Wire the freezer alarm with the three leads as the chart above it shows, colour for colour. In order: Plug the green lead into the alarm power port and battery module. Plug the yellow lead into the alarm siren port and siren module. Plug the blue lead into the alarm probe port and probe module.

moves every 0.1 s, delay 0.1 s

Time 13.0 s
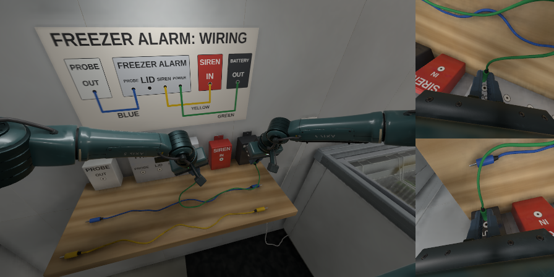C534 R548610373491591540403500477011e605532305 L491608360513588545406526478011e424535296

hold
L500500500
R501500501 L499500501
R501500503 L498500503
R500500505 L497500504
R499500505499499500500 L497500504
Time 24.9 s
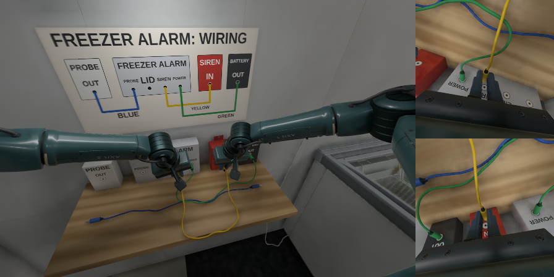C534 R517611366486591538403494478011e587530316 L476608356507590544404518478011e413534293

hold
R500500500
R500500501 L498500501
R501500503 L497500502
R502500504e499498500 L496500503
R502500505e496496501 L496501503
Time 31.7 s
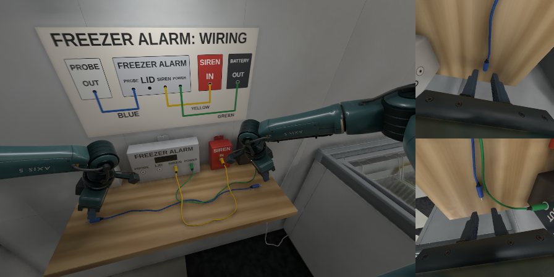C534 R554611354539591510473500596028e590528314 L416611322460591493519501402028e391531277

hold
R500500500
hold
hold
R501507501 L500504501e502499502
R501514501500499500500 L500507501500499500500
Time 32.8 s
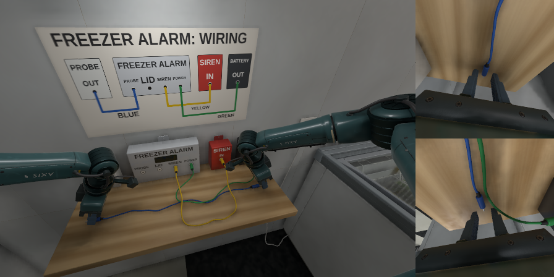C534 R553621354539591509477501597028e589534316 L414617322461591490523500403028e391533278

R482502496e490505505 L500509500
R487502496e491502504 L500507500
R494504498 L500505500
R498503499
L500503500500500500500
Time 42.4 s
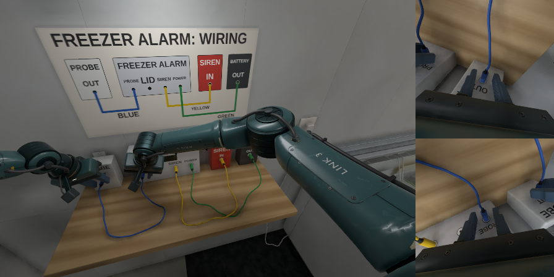C534 R443611356464587534407470478034e532541320 L410609349510589544405522478034e376534260

R503487490499500500500 L503487491
R506477482 L503476483
R509469476 L503468475
R513465470 L502465468
R517465467 L501466463
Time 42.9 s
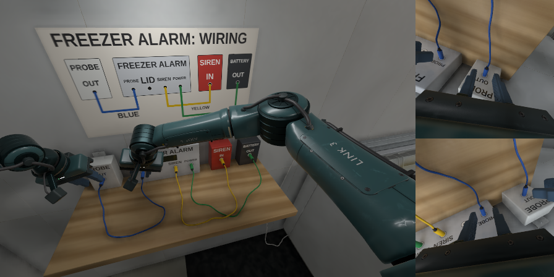C534 R445602349464587533407470478034e537535321 L410599342510589544405522478034e373530252

R519468466 L500467462
R519471467 L499470463
R515477473 L499477470
R511483482 L499484478
R506491490 L499492489
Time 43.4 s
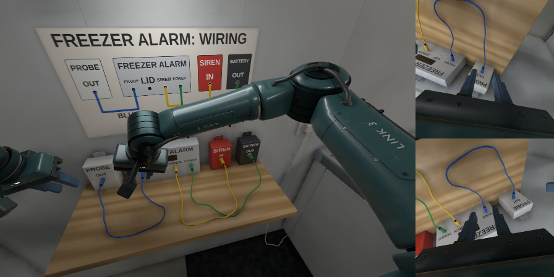C534 R454585332464587534407470478034e547522321 L410582322510589545405522478034e368530234

L500497496
hold
hold
hold
hold
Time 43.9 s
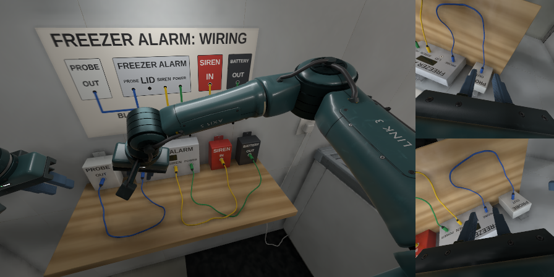C534 R455583330464587533407470478034e548520320 L410581320510589544405522477034e367530231

hold
hold
hold
hold
hold
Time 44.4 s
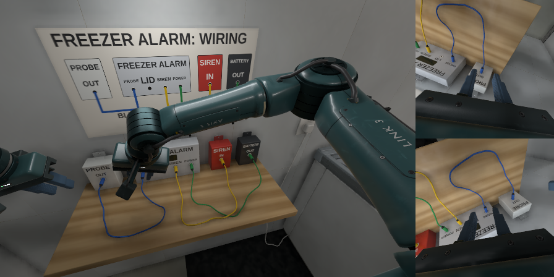C534 R455583330464587533407470478034e548520320 L410581320510589544405522477034e367530231

done
